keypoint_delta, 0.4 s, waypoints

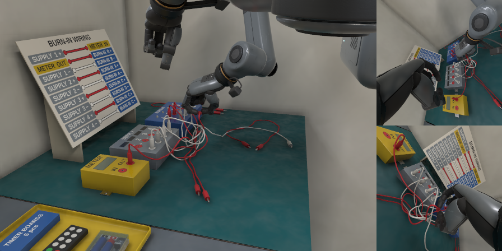R 32 302 912, -2 92 38, -96 -13 27, 0, tips 16 36 107, 25 58 109, 6 45 63, -14 43 56. L -54 131 706, -16 99 6, 21 9 -97, 7, tips 17 -30 108, 25 -63 109, 6 -44 75, -13 -40 66. Base. Camera 424, 0 35 94, 100 0 0

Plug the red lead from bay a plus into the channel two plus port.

R473483509483511462482512452t506523485i498479484m500500500r500500500 L500500500501501495499500504t500500500i500500500m500500500r500500500 B500500500
